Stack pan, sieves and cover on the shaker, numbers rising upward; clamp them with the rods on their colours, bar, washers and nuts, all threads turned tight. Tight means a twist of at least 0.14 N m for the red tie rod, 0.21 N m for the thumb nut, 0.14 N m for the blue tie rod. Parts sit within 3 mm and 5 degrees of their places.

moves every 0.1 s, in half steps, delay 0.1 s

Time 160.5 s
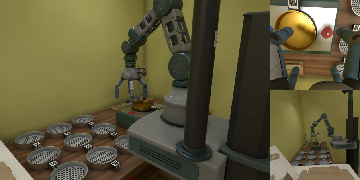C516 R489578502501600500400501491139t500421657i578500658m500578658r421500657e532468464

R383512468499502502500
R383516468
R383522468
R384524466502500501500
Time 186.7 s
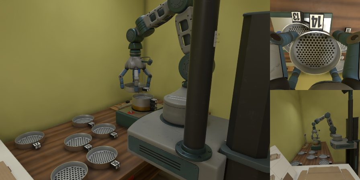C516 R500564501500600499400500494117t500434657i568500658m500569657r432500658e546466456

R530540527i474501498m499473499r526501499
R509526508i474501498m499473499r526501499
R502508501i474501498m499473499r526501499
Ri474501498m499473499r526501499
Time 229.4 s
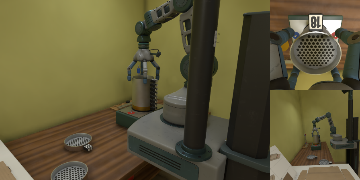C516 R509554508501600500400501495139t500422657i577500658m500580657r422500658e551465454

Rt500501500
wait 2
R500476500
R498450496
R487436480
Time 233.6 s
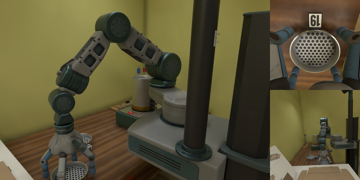C516 R440615391501600500400501491138t500422657i579500658m500579657r421500658e479494416

hold
hold
Rt500506500i496500500m500495500r504500500
hold
Rt500506500i496500500m500495500
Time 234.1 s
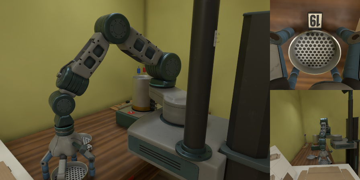C516 R440616391501600500400501491133t500425657i577500658m500577657r423500658e478494415

Rt500506500i496500500m500495500r504500500
Rt500506500i496500500m500495500
Rt500501500i496500500m500495500r504500500
Ri496500500m500495500r504500500
Ri496500500m500500501r504500500
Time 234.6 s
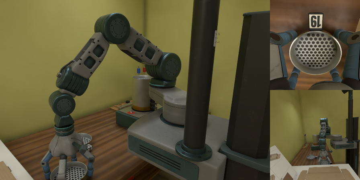C516 R440616391501600500400501491122t500430657i571500658m500571657r428500658e478494415

Ri496500500m500501500r504500500
Ri501500500r504500500
Rt500504500i495500500m500495500
Rt500511500i485500500m500484500r514500500
Rt500517500i475500499m500475499r524500499
Rt500517500i473500499m500474499r526500499
R502496501m500474499
R506476509
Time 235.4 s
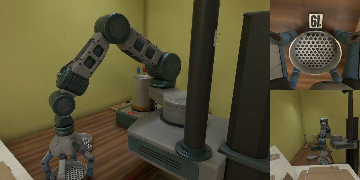C516 R440616391501600500400501491117t500433657i568500658m500569657r432500658e478494415

R511454519
R522432540
R535418560
R544414573
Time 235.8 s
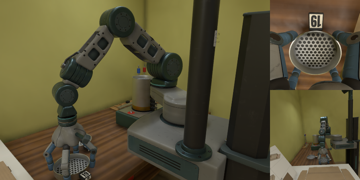C516 R442607396500600500400500491117t500433657i568500658m500569657r432500658e484488420

R546418577
R548424581501502498500
R549426583
R550426584
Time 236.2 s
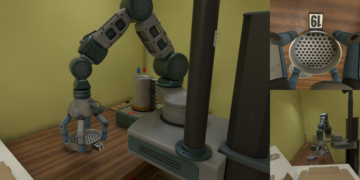C516 R452589412500600500400500491117t500433657i568500658m500569657r432500658e500474432

R550428584
R551430587
R553432588501502498500
R552434590
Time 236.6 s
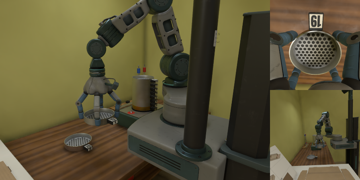C516 R463574430500600500400500492117t500433657i568500658m500569657r432500658e520466443

R552436590
R552436590
R553438591501502498500
R555440592
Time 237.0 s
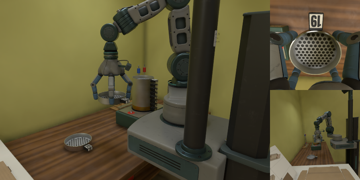C516 R474560450500600500400500492117t500433657i568500658m500569657r432500658e539463447

R554442594
R556444595500502500500
R555448597
R556452598501502498500
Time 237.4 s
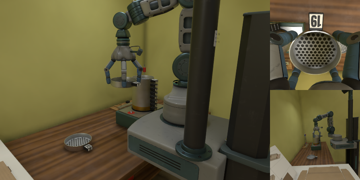C516 R486548469500600499400500493117t500433657i568500658m500569657r432500658e551463445

R556456598
R557462600m499474499
R559472602m499474499e498506522
R555494597m499474499
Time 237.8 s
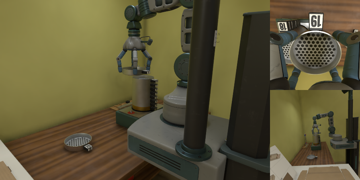C516 R498538490500600499400500494117t500433657i568500658m500569657r432500658e553463445

R549518583m499474499
R531536555m498474499
R513540527m498474499
R505526510m498474499
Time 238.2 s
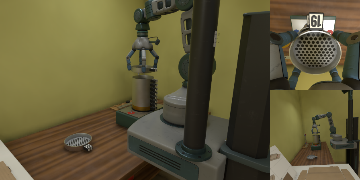C516 R508541507500600499400500494117t500433657i568500658m500569657r432500658e552464452

R501510503m498474499
Rm498474499
Rm498474499
Rm498474499
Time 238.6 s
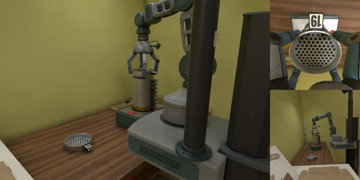C516 R509545508500600500400500494117t500433657i568500658m500568657r432500658e552465453

Rm498474499
R500500500m498474499
R503502499500502500500m498474499
R503510499m498474499
R501518498m498474499
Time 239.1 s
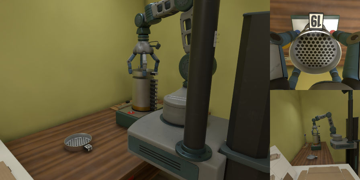C516 R509545508500600500400500495117t500433657i568500658m500568657r432500658e552465452

R500520500m498474499
R500516500m498474499
R500508500m498474499
Rm498474499
